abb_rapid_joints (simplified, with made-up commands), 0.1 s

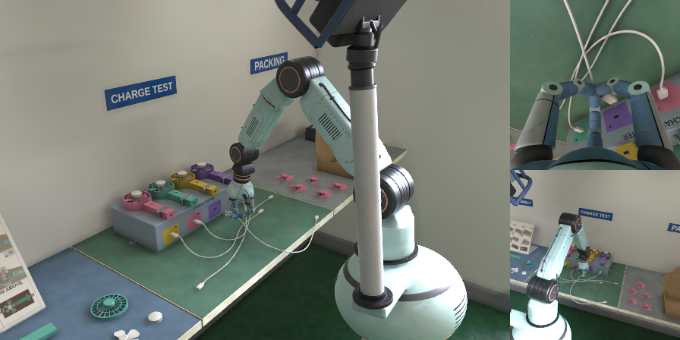R joints 5 32 107 6 25 -36, 492 -40 52, 13 2 -99, 90 42 12, 0, tips 0 -6 133, 7 4 134, -5 3 133. Torso joints 268. Base. Camera -369 1011 796, 55 -74 -38, -80 -59 -1
MoveAbsJ [5.4,32.3,107.0,6.4,25.5,-35.7], v10, fine, tool0;
g_MoveTo 0.0;
Set_thumb [0.0,-5.7,132.7];
Set_index [7.2,4.3,133.7];
Set_middle [-5.3,2.8,133.1];
Set_torso [268.4];
Set_base [0.0,0.0,0.0];

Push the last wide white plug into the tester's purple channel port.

MoveAbsJ [6.5,35.6,102.6,4.8,25.7,-28.5], v200, fine, tool0;
g_MoveTo 6.5;
Set_thumb [0.0,7.3,122.7];
Set_index [-9.8,-5.7,117.7];
Set_middle [10.7,-6.1,118.1];
